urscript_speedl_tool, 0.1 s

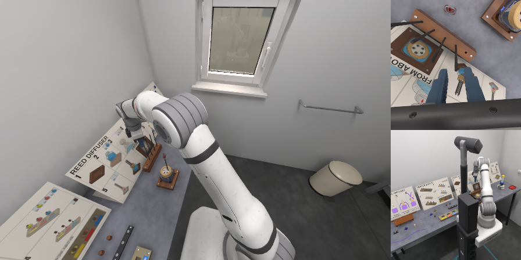R -290 549 447, -2 100 0, 46 2 -89, 24. Base. Camera 766, 0 71 71, 100 0 0

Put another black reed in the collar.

speedl(in_tool([-0.006, 0.003, 0.023, 0.00, 0.00, 0.00]), a=5)
rq_move(255)
set_base([0.000, 0.000, 0.00])
